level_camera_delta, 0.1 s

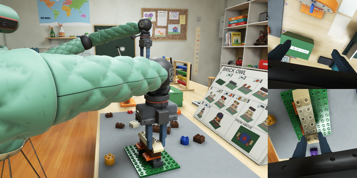R 62 274 488, 0 100 0, 94 0 33, 30. L 71 64 1204, 0 100 0, -26 0 97, 110. Camera 358, 0 22 98, 100 1 0

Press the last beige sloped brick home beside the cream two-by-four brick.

R500506500500500500470 L500500500
